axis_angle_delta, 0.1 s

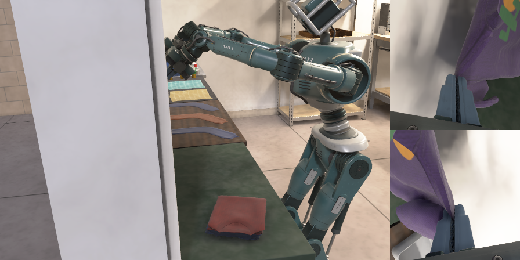R 700 -141 1240, 76 0 -65, 65 -1 76, 2. L 700 136 1240, 75 -17 -64, -66 -9 -75, 2. Base. Camera 752 1541 1555, -11 -93 -34, -99 14 -5

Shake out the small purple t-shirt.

right position: -1.4 -0.1 -3.7; gripper: 0.0
left position: -1.4 0.0 -3.8; rotation: 0.02 0.63 0.77 0.7; gripper: 0.0
base: 0.0 0.0 0.0
